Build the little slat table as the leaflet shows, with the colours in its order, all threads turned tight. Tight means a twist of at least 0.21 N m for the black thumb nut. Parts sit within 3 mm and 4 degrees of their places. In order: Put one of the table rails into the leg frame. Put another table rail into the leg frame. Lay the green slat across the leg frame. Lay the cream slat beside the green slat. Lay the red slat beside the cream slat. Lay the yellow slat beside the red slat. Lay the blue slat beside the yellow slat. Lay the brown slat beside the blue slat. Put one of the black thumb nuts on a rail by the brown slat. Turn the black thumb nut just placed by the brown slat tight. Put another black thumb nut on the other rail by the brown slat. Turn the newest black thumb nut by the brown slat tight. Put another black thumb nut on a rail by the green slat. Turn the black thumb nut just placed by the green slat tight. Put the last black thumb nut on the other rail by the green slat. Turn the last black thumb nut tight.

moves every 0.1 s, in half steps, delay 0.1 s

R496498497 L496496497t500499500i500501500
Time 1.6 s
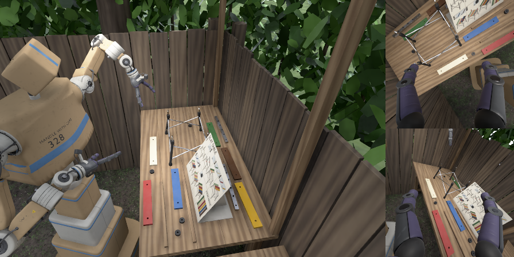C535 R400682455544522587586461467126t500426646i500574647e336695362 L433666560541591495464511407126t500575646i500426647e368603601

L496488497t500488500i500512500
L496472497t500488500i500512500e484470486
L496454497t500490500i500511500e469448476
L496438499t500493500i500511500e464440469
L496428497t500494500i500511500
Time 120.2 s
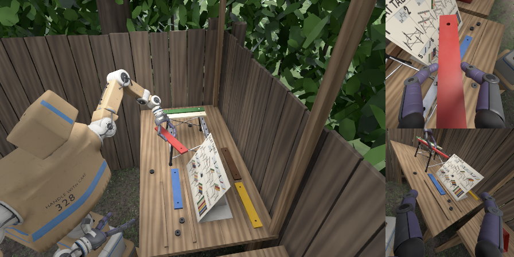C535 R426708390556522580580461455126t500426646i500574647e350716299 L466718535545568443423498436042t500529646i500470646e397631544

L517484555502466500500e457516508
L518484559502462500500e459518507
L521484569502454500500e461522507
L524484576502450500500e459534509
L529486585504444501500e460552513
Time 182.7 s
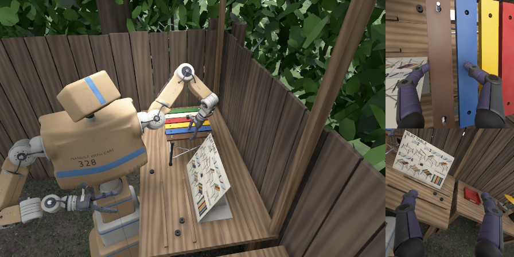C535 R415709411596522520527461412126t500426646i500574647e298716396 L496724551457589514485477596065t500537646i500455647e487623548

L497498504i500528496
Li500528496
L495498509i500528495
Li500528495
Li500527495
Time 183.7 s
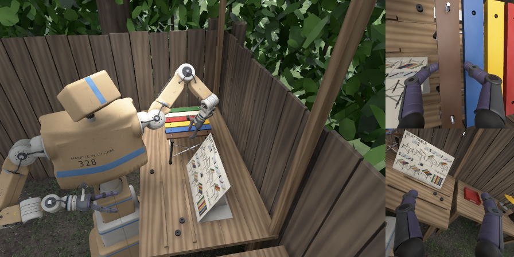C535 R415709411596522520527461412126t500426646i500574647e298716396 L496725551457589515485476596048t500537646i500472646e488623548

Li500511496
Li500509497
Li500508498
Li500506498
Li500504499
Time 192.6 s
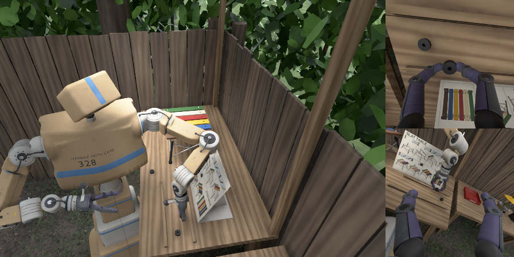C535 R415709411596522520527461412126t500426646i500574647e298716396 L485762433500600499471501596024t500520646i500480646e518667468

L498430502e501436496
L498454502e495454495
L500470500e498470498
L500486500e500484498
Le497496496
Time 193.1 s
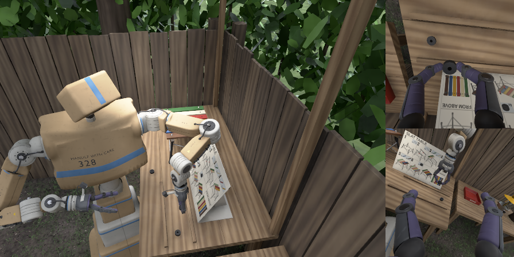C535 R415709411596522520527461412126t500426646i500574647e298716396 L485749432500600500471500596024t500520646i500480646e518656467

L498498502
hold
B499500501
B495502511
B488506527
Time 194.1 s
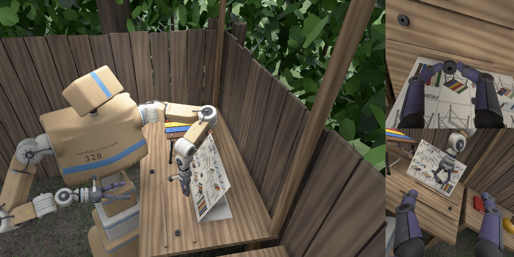C535 R424708430591522536542461418126t500426646i500574647e313716395 L489748464500600500455500589024t500520646i500480646e515656508

B489505525
hold
hold
hold
hold
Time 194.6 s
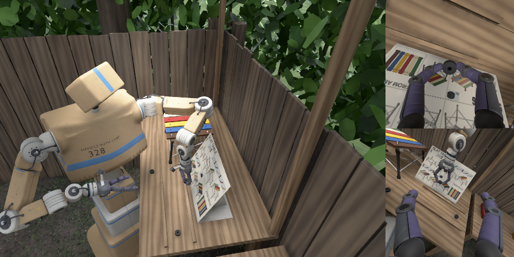C535 R427709436588522542547462421126t500426646i500574647e316716395 L490749474500600500449500586024t500520646i500480646e513656516

hold
hold
hold
L499498504
L503498521
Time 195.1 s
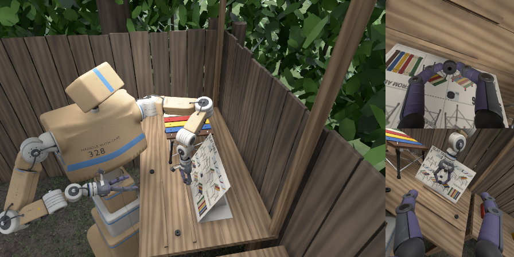C535 R427709437588522542547461421126t500426646i500574647e316716395 L490749475500600500449500586024t500520646i500480646e513656516

L509500541498498500500
L518500565496498501500
L521500583496498503500
L526498594496498503500
L529496603496498503500
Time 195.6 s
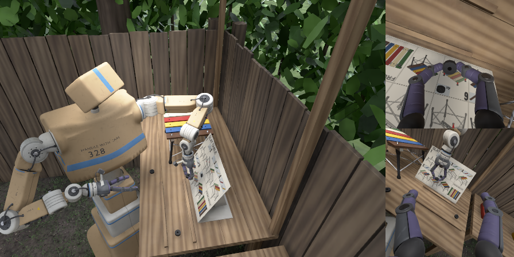C535 R427709437588522542547461421126t500426646i500574647e316716395 L494749489498600497448502585024t500520646i500480646e514658539

L529490605496500503500
L525486602496498503500
L522478594
L520472581498498502500
L514470562498498502500
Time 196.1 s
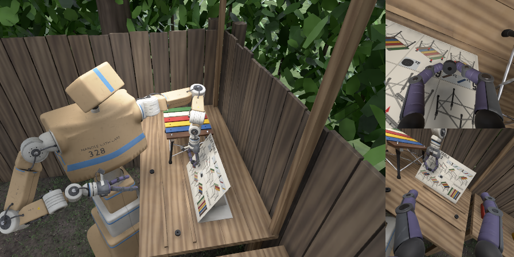C535 R427708437588522542547461421126t500426646i500574647e316716395 L501746514495600492447504585024t500520646i500480646e501663571

L508470547498498502500e463504548
Re500496502 L507470537500498502500e474484529
Re500498498 L511460540e474468527
L512444546502496500500e468452528
L516430550502494498500e464438528
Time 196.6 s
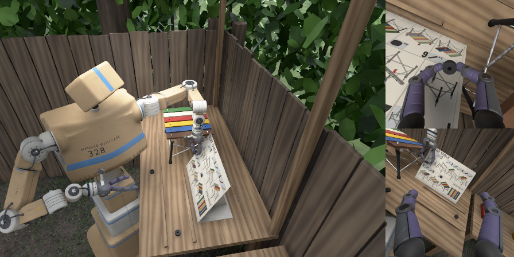C535 R427709437588522542547461421126t500426646i500574647e316715394 L505738526494599491445504584024t500520646i500480646e492658582

L521422551504494497500e465428522
L527424552504494497500e466424512
L533430555506494497500e469426504
L537440555506494497500e472430496
L541450556506496497500e475434493
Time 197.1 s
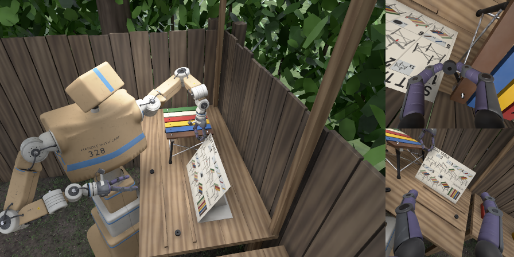C535 R427709437588522542547461421126t500426646i500574647e316716394 L512719540496600494441502581024t500520646i500480646e483639585

L541460556506496497500e480438485
L543468560506496497500e482440482
L541480558504496497500e489450478
L536496549504496497500e498470484
L525508538
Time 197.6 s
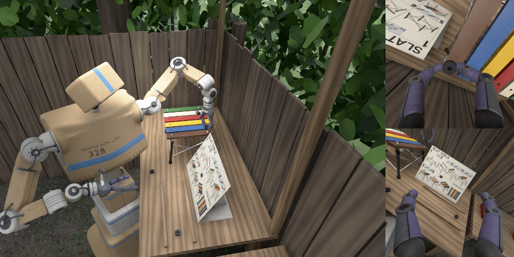C535 R427709437588522542547461421126t500426646i500574647e316716394 L523712554498600498438500579024t500520646i500480646e479627582

L512514520
L501512508500500498500
L498504500
hold
L496498499
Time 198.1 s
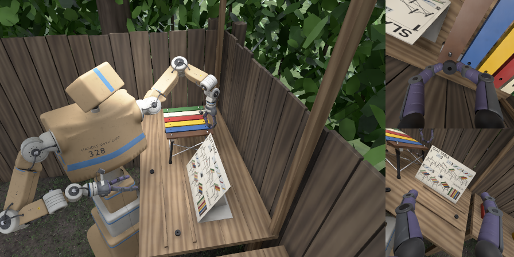C535 R427709437588522542547461421126t500426646i500574647e316715394 L527715559499600499438500578024t500520646i500480646e480627581

hold
hold
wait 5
L494496499
L492500497
L490502497
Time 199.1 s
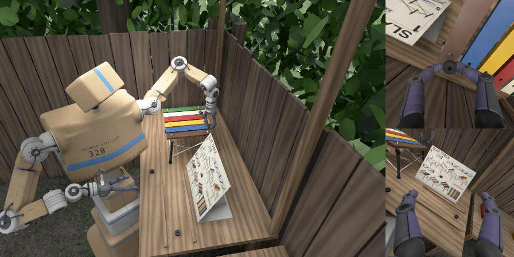C535 R427709437588522542547461421126t500426646i500574647e316715394 L526715558499600500437500578024t500520646i500480646e480627581

L490504497
L490504497
L491504495
L491502495
L491504495
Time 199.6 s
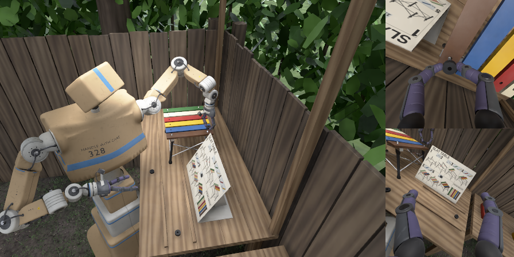C535 R427709437588522542547461421126t500426646i500574647e316715394 L524717557499600500437500578024t500520646i500480646e480628582

L490504497
L492506497
L494506499
L496508499
L498508500
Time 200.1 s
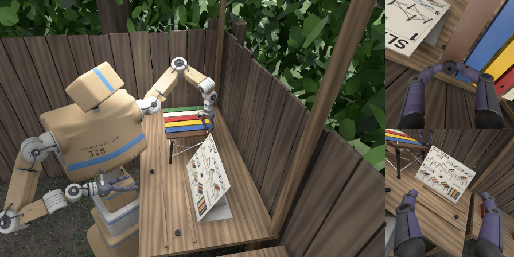C535 R427709437588522542547461421126t500426646i500574647e316715394 L523719557499600500437500578024t500520646i500480646e480629582

L498506500
L496506499
L496506501
L498504502
hold
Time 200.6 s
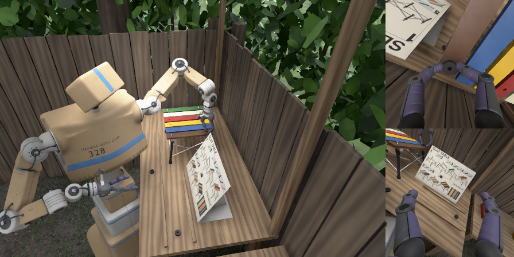C535 R427709437588522542547461421126t500426646i500574647e316715394 L523722557499600500438500578024t500520646i500480646e481630582

hold
hold
L496496501500544498500t500489496i500518493
L496496501500588498500t500488496i500520492
L498496502500608500500
L498496502500608500500
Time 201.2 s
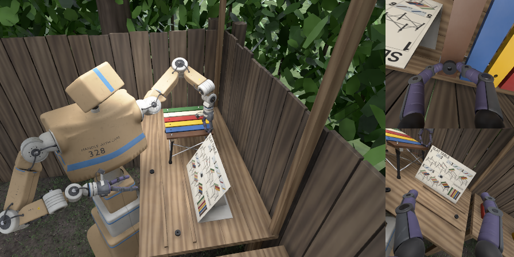C535 R427709437588522542547461421126t500426646i500574647e316715394 L523722557500600500473500596023t500520646i500480646e481628581

L498496502500610500500
L498496502500610498500
L500496502500610498500
L500496502500612500500
L500496500500610500500
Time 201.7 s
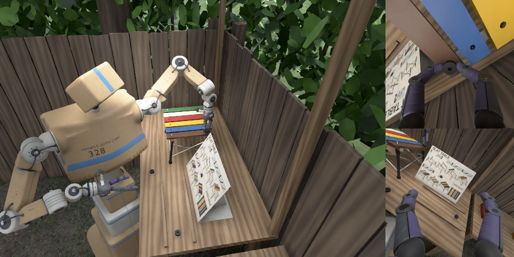C535 R427709437588522542547461421126t500426646i500574647e316715394 L523722557500600500565500576023t500520646i500480646e481624578

L500496500498610500500
L500496500498612498500
L500496498500612498500
L498496498500612498500
L498496498500612500500
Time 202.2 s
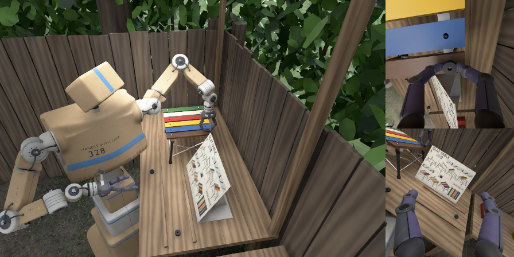C535 R427709437588522542547461421126t500426646i500574647e316715394 L524722558500600500599500487024t500520646i500480646e481620575

L499498496498610500500
L499498496498610500500
L497496496498612500500
L497496496500610498500
L497496496500612498500
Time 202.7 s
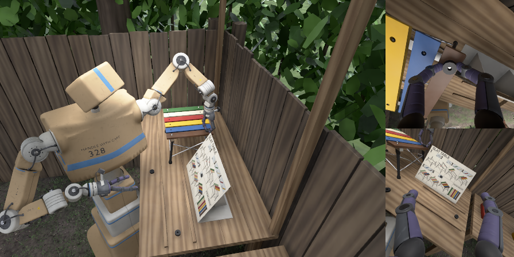C535 R427709437588522542547461421126t500426646i500574647e316715394 L525722557499600500544500410024t500520646i500480646e482617570

L494496497500612500500
L494498497500612500500
L494498497498610500500
L492496497498612500500
L492496499500604500500
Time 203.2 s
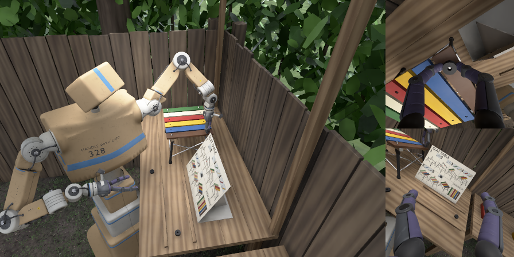C535 R427709437588522542547461421126t500426646i500574647e316715394 L525722556500600500449500414023t500520646i500480646e482613566

L494496499500566500500
L494496499500526500500
hold
hold
L496498501500500500500t500491497i500515495
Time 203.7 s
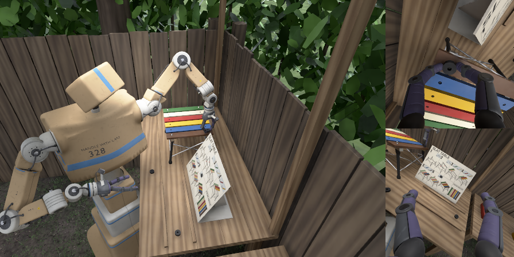C535 R427709437588522542547461421126t500426646i500574647e316715394 L524722556500600500420500441023t500520646i500480646e483612564

L496496501t500497499i500505499
L494494503t500501500i500499500
L494492503500490500500t500503500i500497500
L494492503500452500500t500504500i500496500
L496494503500408500500
